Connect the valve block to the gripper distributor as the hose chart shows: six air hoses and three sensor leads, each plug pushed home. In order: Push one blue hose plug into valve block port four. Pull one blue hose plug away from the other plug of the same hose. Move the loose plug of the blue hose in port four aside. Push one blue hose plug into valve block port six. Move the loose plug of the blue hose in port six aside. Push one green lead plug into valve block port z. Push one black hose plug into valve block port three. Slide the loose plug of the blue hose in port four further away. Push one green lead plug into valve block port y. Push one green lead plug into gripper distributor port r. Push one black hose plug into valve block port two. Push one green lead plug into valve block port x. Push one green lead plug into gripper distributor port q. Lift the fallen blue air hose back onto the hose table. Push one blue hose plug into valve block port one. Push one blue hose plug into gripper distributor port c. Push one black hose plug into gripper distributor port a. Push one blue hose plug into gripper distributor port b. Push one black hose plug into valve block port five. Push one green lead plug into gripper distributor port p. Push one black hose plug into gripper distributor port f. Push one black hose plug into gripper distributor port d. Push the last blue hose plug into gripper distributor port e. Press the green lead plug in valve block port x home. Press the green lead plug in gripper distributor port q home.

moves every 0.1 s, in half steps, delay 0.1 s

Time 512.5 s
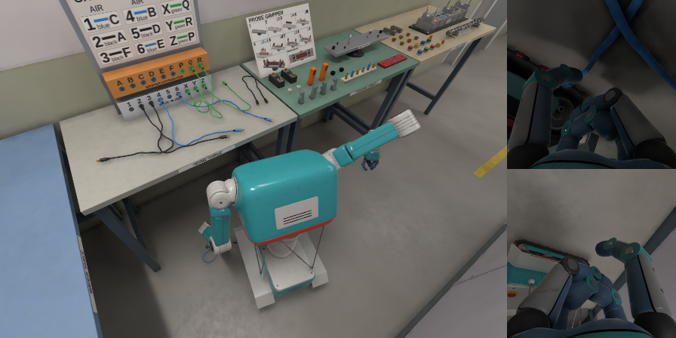C551 R670773470510596473513472405000t500518595i515500623m500484566r485500623e655663440 L456889411549587502413549497000t500482595i522500623m500516567r478500623e461792368

L496490504500490504500
L492484507499478508500
L493484509497470512500
L493488509497466514500
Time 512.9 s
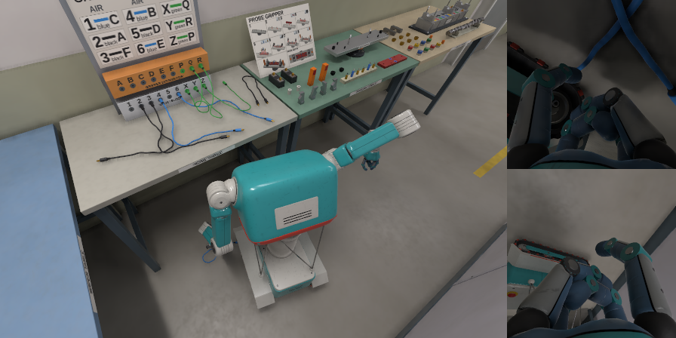C551 R670773470510596473513472405000t500518595i515500623m500484567r485500623e655663440 L455887412545589506412546486000t500482595i523500623m500516567r477500623e464791366

L493490509497466514500
L495490508497468512500
L494490506497474510500
L496494504498482506500
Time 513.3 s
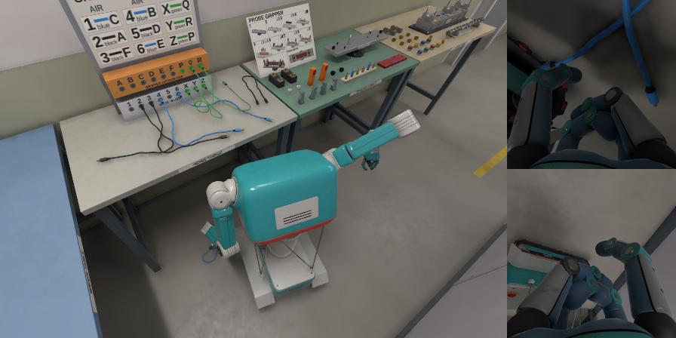C551 R670773470510596473513472405000t500518595i515500623m500484567r485500623e655663440 L453885414532594514415535462000t500482595i523500623m500516567r477500623e473790362

L498496502
hold
L500498500498500500500
hold
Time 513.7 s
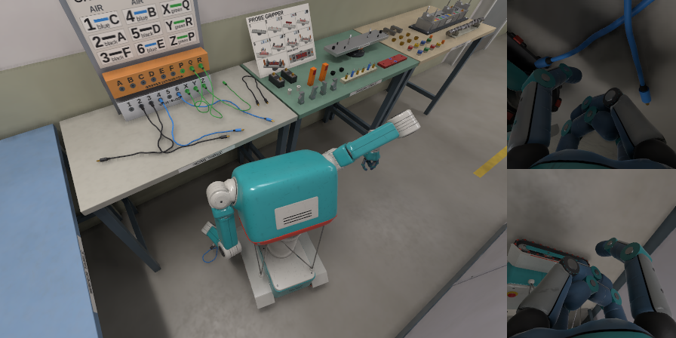C551 R670773470510596473513472405000t500518595i515500623m500484567r485500623e655663440 L453885414531594515416534459000t500482595i523500623m500516567r477500623e474790362

hold
hold
hold
hold
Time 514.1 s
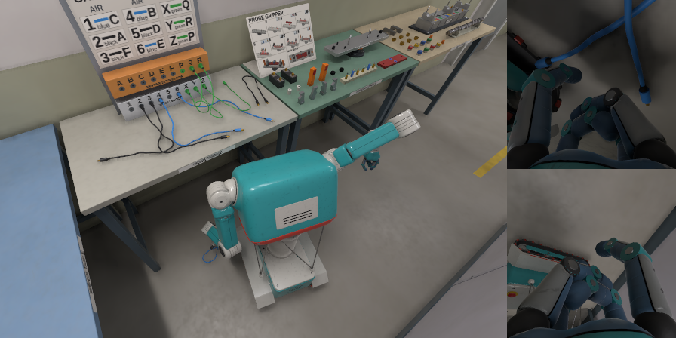C551 R670773470510596473513472405000t500518595i515500623m500484567r485500623e655663440 L453885414531594515416534459000t500482595i523500623m500516567r477500623e473790362

hold
hold
hold
hold
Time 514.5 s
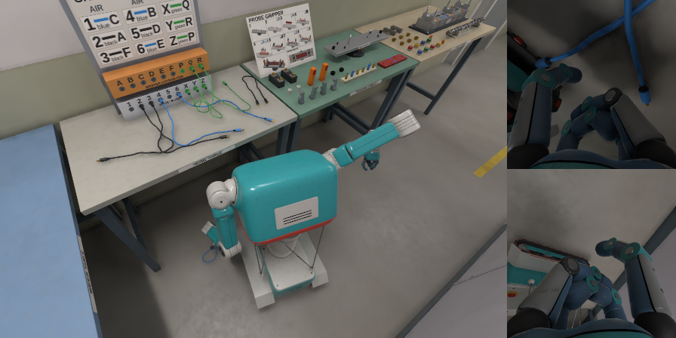C551 R670773470510596473513472405000t500518595i515500623m500484566r485500623e655663440 L453885414531594515416534459000t500482595i523500623m500516567r477500623e473790362

hold
hold
hold
hold
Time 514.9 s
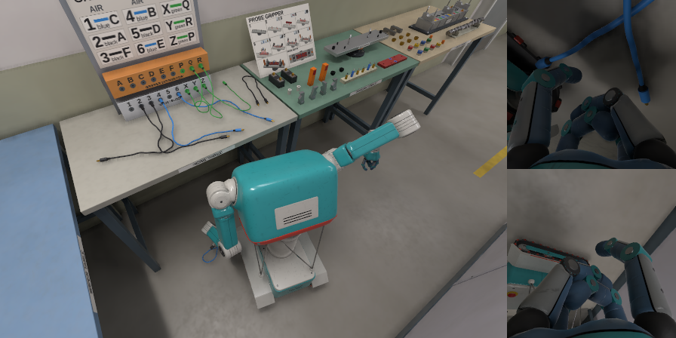C551 R670773470510596473513472405000t500518595i515500623m500484567r485500623e655663440 L453885414531594515416534459000t500482595i523500623m500516567r477500623e473790362

hold
hold
hold
hold
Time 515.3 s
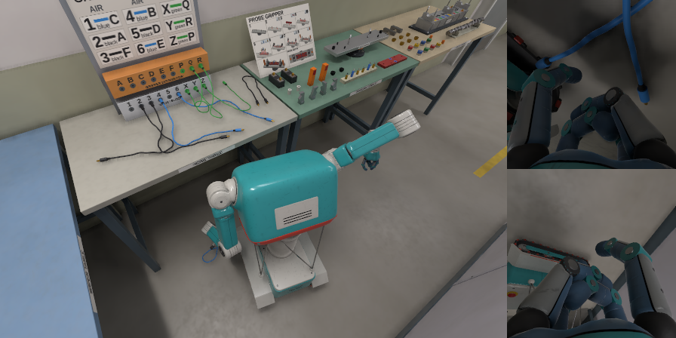C551 R670773470510596473513472405000t500518595i515500623m500484567r485500623e655663440 L453885414531594515416534459000t500482595i523500623m500516567r477500623e473790362

hold
hold
hold
hold
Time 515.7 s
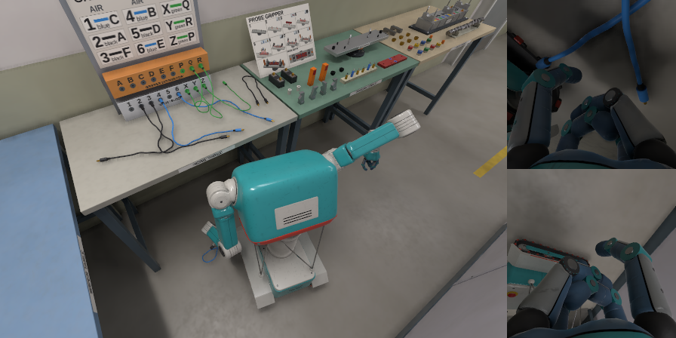C551 R670773470510596473513472405000t500518595i515500623m500484567r485500623e655663440 L453885414531594515416534459000t500482595i523500623m500516567r477500623e473790362

hold
hold
hold
hold
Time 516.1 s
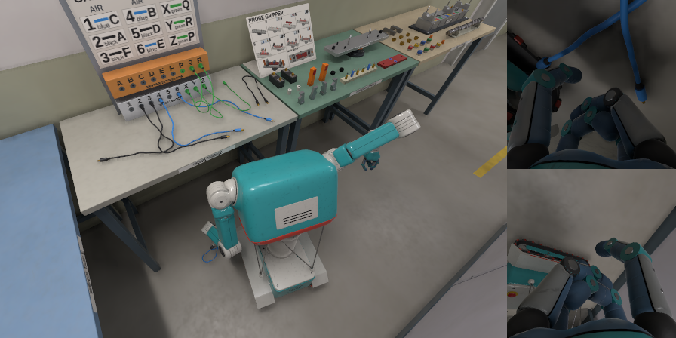C551 R670773470510596473513472405000t500518595i515500623m500484567r485500623e655663440 L453885414531594515416534459000t500482595i523500623m500516567r477500623e473790362

hold
hold
hold
hold
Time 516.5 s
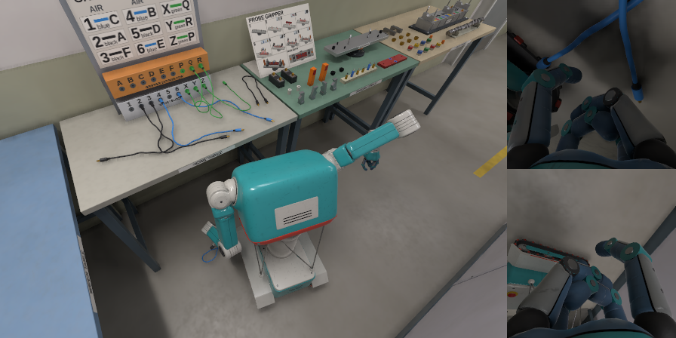C551 R670773470510596473513472405000t500518595i515500623m500484566r485500623e655663440 L453885414531594515416534459000t500482595i523500623m500516567r477500623e473790362

hold
hold
hold
hold
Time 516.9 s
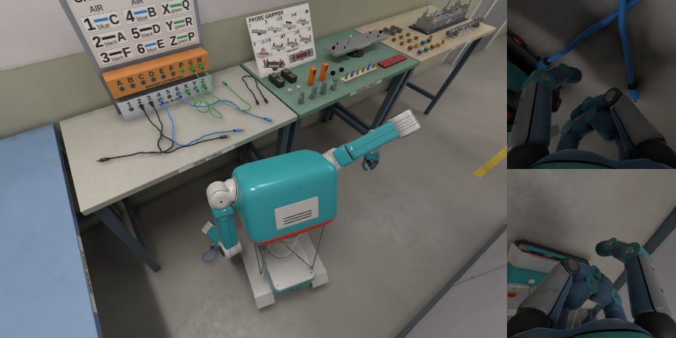C551 R670773470510596473513472405000t500518595i515500623m500484567r485500623e655663440 L453885414531594515416534459000t500482595i523500623m500516567r477500623e473790362

hold
hold
hold
hold
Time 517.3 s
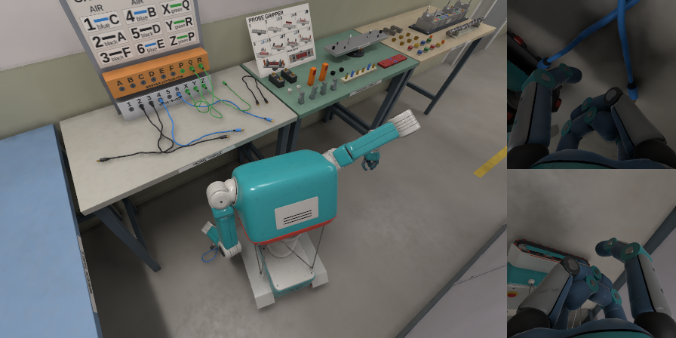C551 R670773470510596473513472405000t500518595i515500623m500484567r485500623e655663440 L453885414531594515416534459000t500482595i523500623m500516567r477500623e473790362

hold
hold
hold
hold
